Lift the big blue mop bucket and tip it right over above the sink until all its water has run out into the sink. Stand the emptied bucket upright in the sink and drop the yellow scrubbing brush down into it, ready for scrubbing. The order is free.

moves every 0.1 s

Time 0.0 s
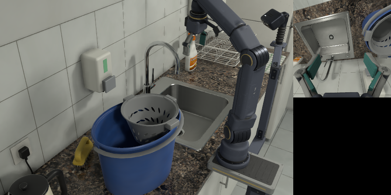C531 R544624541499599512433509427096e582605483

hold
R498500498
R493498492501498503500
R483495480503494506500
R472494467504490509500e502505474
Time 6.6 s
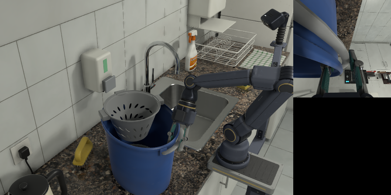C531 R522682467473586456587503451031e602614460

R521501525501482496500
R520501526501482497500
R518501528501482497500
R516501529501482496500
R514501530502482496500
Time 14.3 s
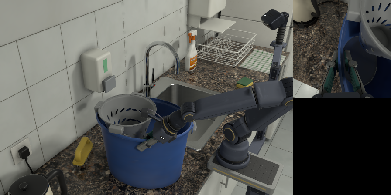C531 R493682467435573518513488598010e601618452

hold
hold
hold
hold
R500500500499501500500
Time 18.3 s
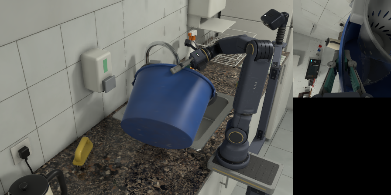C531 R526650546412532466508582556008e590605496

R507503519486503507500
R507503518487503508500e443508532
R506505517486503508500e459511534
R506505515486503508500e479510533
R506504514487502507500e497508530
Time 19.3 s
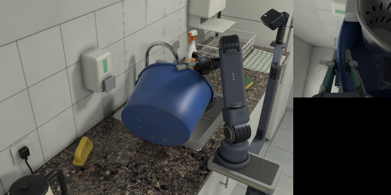C531 R533658565406499467493598517012e573612525

R506505515487503509500e516511525
R506505515487503510500e515512525
R506505514487502509500e515513525
R505505514486502509500e515514523
R505505514486502510500e514515523
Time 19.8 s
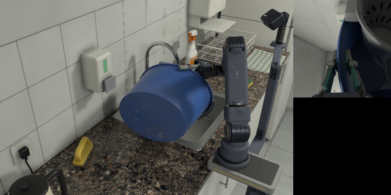C531 R536662573405481473481598498012e581618536

R505505514487503510500e514516522
R505505514486503511500e514516520
R505504512486502511500e512515518
R504504510488501509500e509513515
R501503507492501506500e505509510
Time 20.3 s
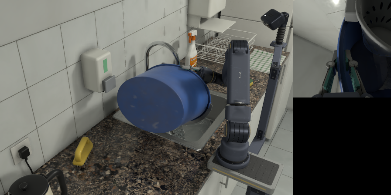C531 R539665580408465482468593480012e588625545

R500501505494501504500
hold
hold
hold
hold
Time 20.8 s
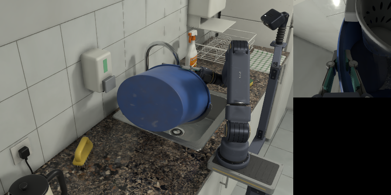C531 R539666581408464484468592478012e588626546

hold
hold
hold
hold
hold
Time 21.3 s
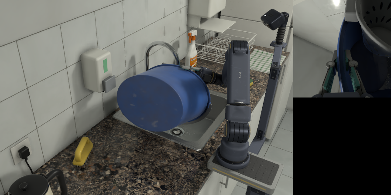C531 R539666581408464484468592478012e588626546

hold
hold
hold
hold
hold
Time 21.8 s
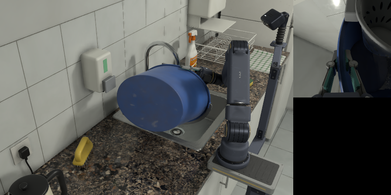C531 R539666581408464484468592478012e588626546

hold
hold
hold
hold
hold
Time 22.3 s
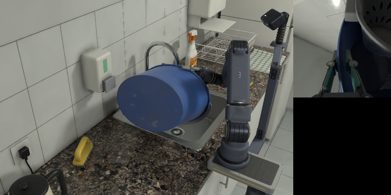C531 R539666581408464484468592478012e588626546

hold
hold
hold
hold
hold
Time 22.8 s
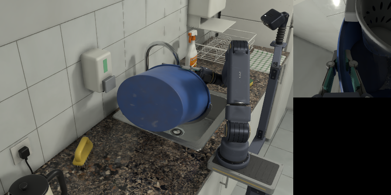C531 R539666581408464484468592478012e588626546

hold
hold
hold
hold
hold
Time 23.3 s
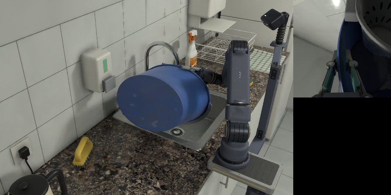C531 R539666581408464484468592478012e588626546

hold
hold
R500496497499501503500
R500494492501502501500
R500490486504504499500e492485483
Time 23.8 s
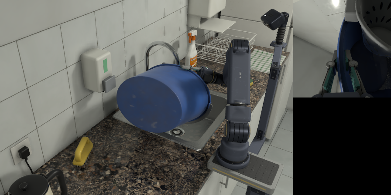C531 R539664579407467485470594483012e588624544

R500486480507505497500e487479473
R499482476509507496500e486475464
R498480474509507495500e487475456
R496478474510507494500
R495477474510507494500
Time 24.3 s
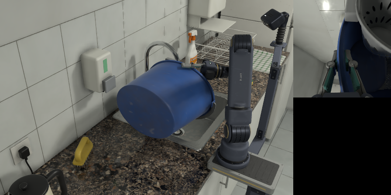C531 R538656566401485494485599504012e582610520

R495477474510508493500
R494477474509508493500
R494477476509508492500
R494477477509508492500
R496477479509508491500
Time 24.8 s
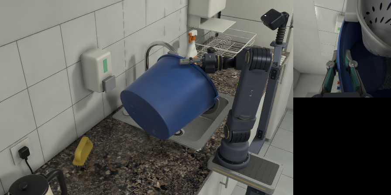C531 R535645553401508511510597524012e585606480

R497478481509508491500
R498481485509509491500
R500483490508509491500e507518458
R502486495506509492500e507515469
R503490499505508493500
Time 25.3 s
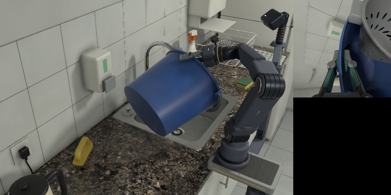C531 R534636546410529533539586532008e587615454

R502494501504506496500
R502495501503503499500
R500497500502501501500
hold
hold
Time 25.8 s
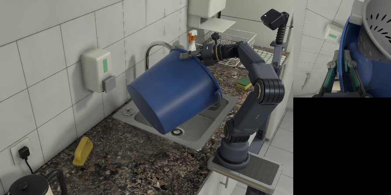C531 R534635546413531538544583533008e586617450

hold
R501498500
hold
hold
hold
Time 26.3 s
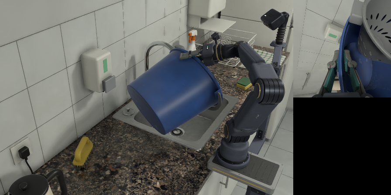C531 R535635546413532538545583533008e586617450

R501498501501502500500
R503499503502504498500e503504494
R505499506503508496500e506506491
R507500508504511494500e505508488
R508502510505513492500e501509487
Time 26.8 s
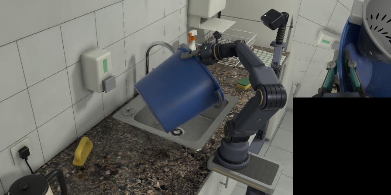C531 R537636549424539552558576528008e586619446

R510505512505514492500e499508489
R511508513505515492500e499508490
R511510512504516492500e499507491
R510512511503516493500e495506492
R510513511503515494500e491505494
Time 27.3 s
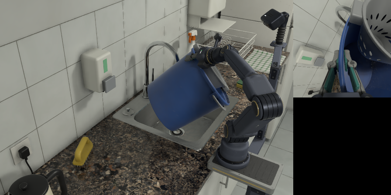C531 R543642557453545576577563510008e582624440

R510514512502515494500e486503497
R509514512502515494500e481502499
R507513511502513495500e483501501
R505511509501511496500e493498503
R503509508500509497500e500495507
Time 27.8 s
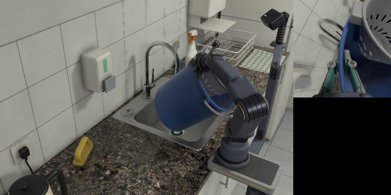C531 R546650562478547586582556490008e572625440

R502507508502506497500e504493507
R501507507502505498500e505493508
R500507506500505498500e503493509
R500505505500505498500e503493509
R500505506501504498500e503493509
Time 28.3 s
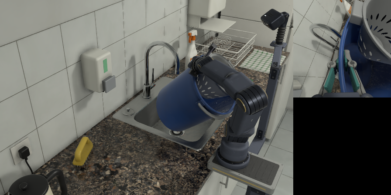C531 R547655567493546588582553479008e572621445

R500506506501504498500e503492511
R500506506500504498500e504491512
R499506505500504498500e504491514
R499506506501504499500e504490516
R498507508501505498500e503489519
